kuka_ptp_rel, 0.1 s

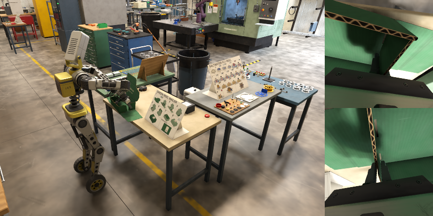R joints 87 39 -124 111 41 -56 97, 451 -167 49, 44 -1 -90, 2 100 0, 14. L joints 72 26 -106 98 49 -65 81, 453 70 28, 34 -3 -94, 9 100 0, 3. Torso joints 469. Base. Camera -506 -1920 1120, 54 69 -48, 79 -61 0

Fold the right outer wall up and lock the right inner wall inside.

R: PTP_REL {A1 1.51, A2 1.18, A3 0.50, A4 2.72, A5 0.99, A6 -1.63, A7 -0.18}
L: GRIP(0.0)
